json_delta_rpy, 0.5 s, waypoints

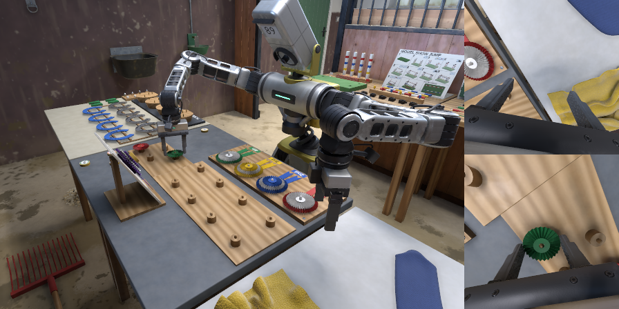R 464 -217 39, 0 0 -100, 94 -35 0, 63. L 411 430 131, 1 0 -100, 65 76 1, 95. Base. Camera 893 721 537, -54 -71 -45, -80 60 0

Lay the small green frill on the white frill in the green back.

{"right": {"position": {"x": -4.7, "y": 4.4, "z": 30.0}, "rotation": {"roll": 0.1, "pitch": -0.1, "yaw": 0.0}, "grip": 0.56}, "left": {"position": {"x": -0.1, "y": -0.2, "z": 0.2}}}
